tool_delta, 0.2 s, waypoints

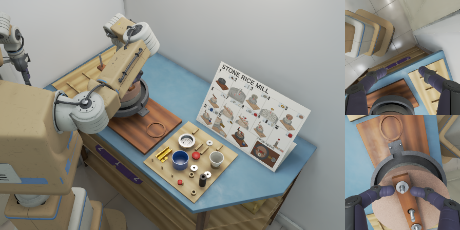R -185 1028 1034, 0 100 0, -87 0 -49, 26, tips 0 -22 130, 0 21 130. L -586 974 997, -1 100 0, -40 0 92, 61, tips 0 39 146, 0 -39 146. Base. Camera 1229, 0 77 64, 100 0 0

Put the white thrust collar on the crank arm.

R540482480499501528503t500498500i500501500 L500500500500500498501t500500500i500500500 B500500500
